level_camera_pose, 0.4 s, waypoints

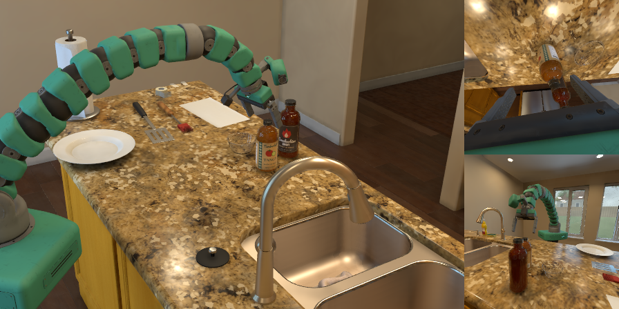R 98 686 1645, 33 90 29, -67 0 75, 110. Camera 883, 0 44 90, 100 -1 0
R525672661533590529433500575110

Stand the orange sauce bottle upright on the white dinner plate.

R522673667533590530433500574109
